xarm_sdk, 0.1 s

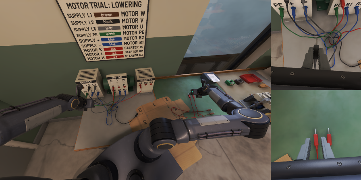R 182 -761 57, 38 -28 -88, -60 -80 0, 24. L 452 48 210, 39 -26 -88, -56 -83 0, 11. Base. Head -31 52. Camera 36 -42 749, 53 -32 -78, -52 -85 0
right.set_servo_cartesian([182.2, -761.3, 57.0, -179.9, -28.0, -37.2])
right.set_gripper_position(187)
left.set_servo_cartesian([452.4, 48.4, 210.4, -179.9, -28.1, -34.2])
left.set_gripper_position(87)
base.move(0.0, 0.0, 0.0)
head.move(-31.5, 51.5)

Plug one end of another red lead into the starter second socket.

right.set_servo_cartesian([182.7, -761.3, 55.1, -179.9, -28.1, -37.2])
left.set_servo_cartesian([452.4, 48.0, 210.4, -179.9, -28.1, -34.3])
left.set_gripper_position(1)
base.move(0.1, -0.1, 0.0)
